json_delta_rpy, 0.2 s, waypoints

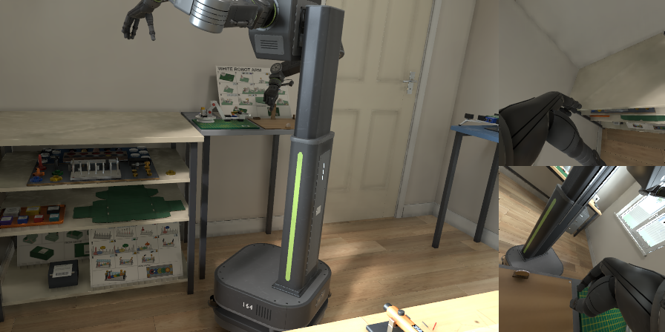R 255 -360 892, 7 3 -100, -27 96 1, 6, tips 13 26 105, 13 52 105, 5 37 63, -8 34 55, -18 33 50. L 379 401 1196, 0 0 -100, -100 0 0, 81, tips 13 10 103, 18 -89 104, 3 -90 105, -11 -90 102, -24 -88 86. Base. Camera -656 1469 1205, 46 -84 -29, -86 -50 6

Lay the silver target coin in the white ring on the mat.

{"right": {"position": {"x": -48.3, "y": -15.0, "z": -7.3}, "rotation": {"roll": -0.7, "pitch": 2.5, "yaw": 18.0}, "index": {"index_x": 0.6, "index_y": 0.1, "index_z": 0.4}, "middle": {"middle_x": -0.1, "middle_y": -0.9, "middle_z": -0.6}, "little": {"little_x": 0.2, "little_y": 0.0, "little_z": 0.1}}, "left": {"position": {"x": 0.0, "y": 0.1, "z": -0.2}}, "base": {"forward": 0.1, "left": -0.2, "turn_left": 0.0}}
